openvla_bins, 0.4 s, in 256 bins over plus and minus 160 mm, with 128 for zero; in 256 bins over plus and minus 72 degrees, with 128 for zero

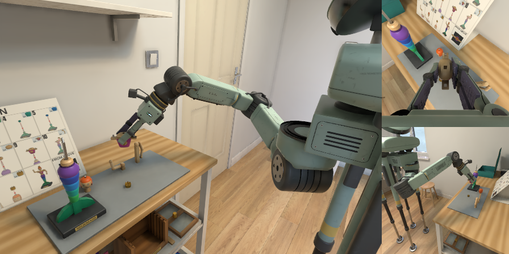R -212 30 703, -70 69 18, -15 -39 91, 26. Base. Camera 498, 5 -92 -39

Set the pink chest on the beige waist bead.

95 102 70 130 93 113 43 128 128 128
